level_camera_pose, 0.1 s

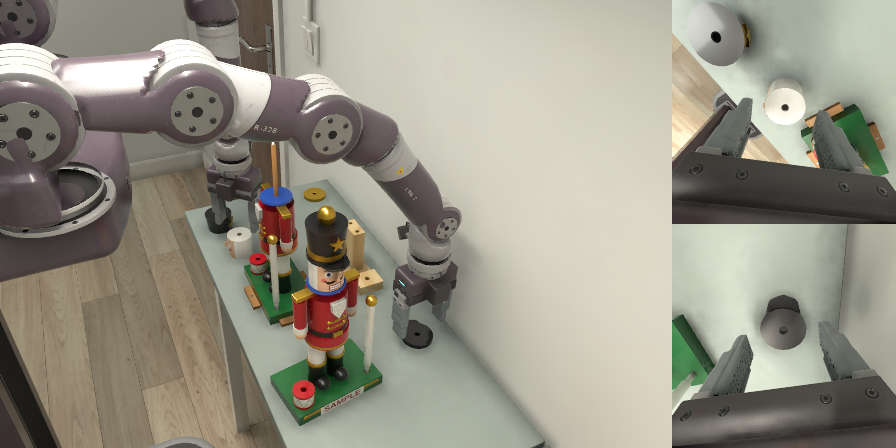R 156 739 728, 0 100 0, 87 0 49, 74. L -190 700 966, -2 100 1, 94 2 -33, 67. Base. Camera 780, 1 59 81, 100 -1 0
R539685432500600500587500549074 L453675492498600501594502467067 B500500500

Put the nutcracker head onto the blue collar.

R539685432499600500587501549074 L453675492499600501594501466067
